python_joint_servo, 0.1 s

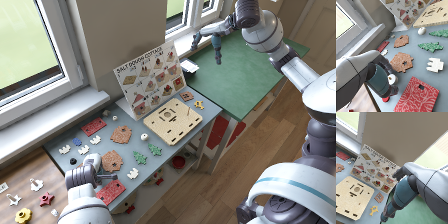R joints 100 48 -38 124 61 -110 53, 660 -212 376, 0 0 -100, 100 0 0, 119, tips 21 -13 152, 30 130 154, 6 130 154. L joints 60 72 -39 107 75 -50 -4, 684 410 27, 0 0 -100, -86 50 0, 46, tips 21 -25 153, 30 -91 155, 6 -92 154. Torso joints 393. Base. Camera 226 533 926, 42 -50 -75, -72 -69 6
right.servo_j([1.743, 0.835, -0.658, 2.156, 1.072, -1.927, 0.931])
right.gripper.move(0.119)
right.move_thumb(0.021, -0.013, 0.152)
right.move_index(0.030, 0.130, 0.154)
right.move_middle(0.006, 0.130, 0.154)
left.servo_j([1.055, 1.260, -0.686, 1.865, 1.315, -0.874, -0.062])
left.gripper.move(0.046)
left.move_thumb(0.021, -0.025, 0.153)
left.move_index(0.030, -0.091, 0.155)
left.move_middle(0.006, -0.092, 0.154)
torso.move(0.393)
base.move(0.000, 0.000, 0.000)

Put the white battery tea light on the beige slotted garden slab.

left.gripper.move(0.042)
left.move_thumb(0.021, -0.028, 0.153)
left.move_index(0.030, -0.086, 0.154)
left.move_middle(0.006, -0.089, 0.154)
